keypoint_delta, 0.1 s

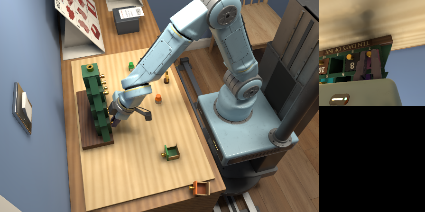R -156 811 547, -46 89 -9, 21 0 -98, 11. Camera 1678, 0 79 61, 100 0 0

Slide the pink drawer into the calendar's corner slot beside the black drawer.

R499500500498500510502500490
